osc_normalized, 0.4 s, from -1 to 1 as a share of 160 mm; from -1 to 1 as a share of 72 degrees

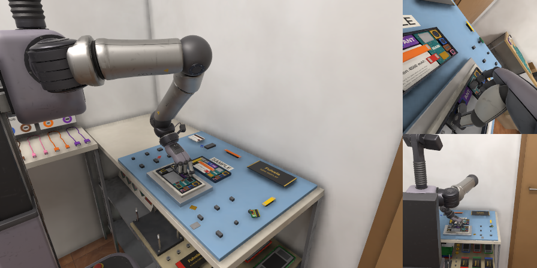R 350 -173 33, 2 -1 -100, 1 -100 1, 22, tips 13 15 91, 14 61 92, 5 38 53, -9 36 46. Base. Camera -28 -756 486, 56 72 -40, 78 -62 -2

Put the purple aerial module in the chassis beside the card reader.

[0.002, 0.002, 0.033, 0.000, 0.000, 0.000, 0.36, 0.000, 0.000, 0.000, 0.003, 0.014, -0.002, 0.000, 0.000, 0.007, 0.000, 0.000, 0.007, 0.000, 0.000, 0.000]
